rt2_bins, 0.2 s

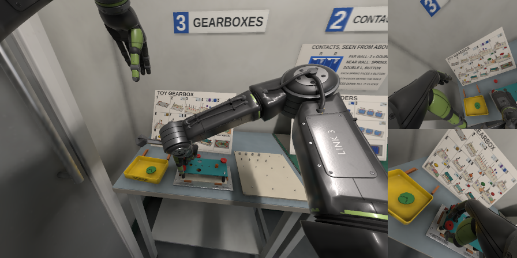R 471 -165 64, -1 -2 -100, 84 -54 0, 31, tips 15 24 124, 24 70 126, 6 70 125, -10 40 62, -22 39 57. L 523 -82 390, -1 0 -100, -94 34 1, 96, tips 15 12 123, 21 -106 124, 4 -106 125, -13 -107 121, -28 -104 102. Base. Camera 104 -40 445, 79 -37 -50, -42 -91 0

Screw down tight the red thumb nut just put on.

0 127 128 128 129 131 211 171 128 128 128 128 128 128 129 128 128 128 128 129 128 128 128 128 128 128 128 128 128 0 128 128 128 128 128 128 128 128 128 128 128 128 128 128 128 128 128 128
